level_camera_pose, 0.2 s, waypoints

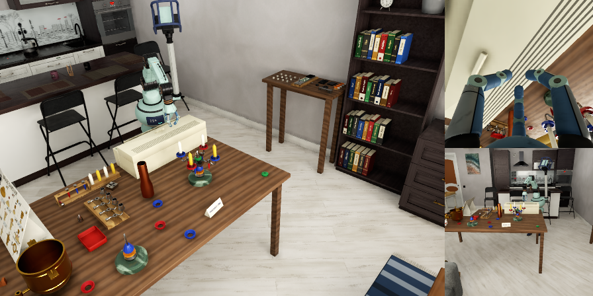R -403 992 1986, 0 100 -1, 79 -1 -62, 27, tips 0 -22 147, 18 11 147, -18 11 146. Base. Camera 1230, -3 52 85, 100 6 0
R399748747500600499579499438027t500500500i500500500m500500500 B500500500

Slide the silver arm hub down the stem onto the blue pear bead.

Ri501500500 B557474448
